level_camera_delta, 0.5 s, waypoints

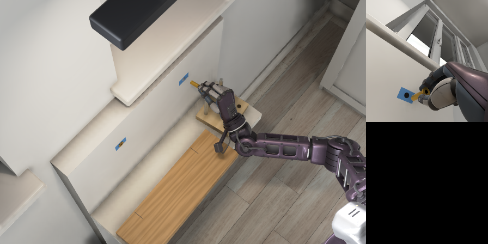R 56 1333 716, -75 5 66, 12 -97 21, 4, tips 12 31 104, 20 47 105, 5 46 105, -8 36 47, -19 35 43. Base. Camera 1569, 0 91 42, 100 0 0

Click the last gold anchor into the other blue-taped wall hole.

R485498499507506512496t501508497i499496499m500495498r500500500l500500501 B500500500
